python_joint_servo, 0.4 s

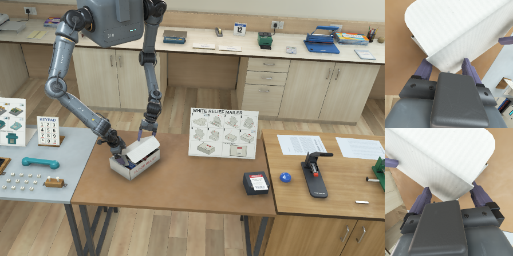R joints 30 40 -81 74 -41 -9 54, 322 -193 127, -8 37 -93, 78 -56 -29, 94. L joints -14 -4 -21 78 -18 -53 7, 285 -14 127, 8 -37 -93, -47 -83 29, 71. Torso joints 779. Base. Camera 1693 -891 1442, -60 53 -59, 64 77 4
right.servo_j([0.526, 0.693, -1.406, 1.291, -0.722, -0.153, 0.942])
right.gripper.move(0.094)
left.servo_j([-0.243, -0.064, -0.364, 1.365, -0.313, -0.931, 0.119])
left.gripper.move(0.071)
torso.move(0.779)
base.move(0.000, 0.000, 0.000)

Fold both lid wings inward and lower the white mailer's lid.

right.servo_j([0.526, 0.725, -1.394, 1.308, -0.731, -0.139, 0.946])
left.servo_j([-0.264, -0.046, -0.551, 1.417, 0.091, -1.006, 0.212])
left.gripper.move(0.070)
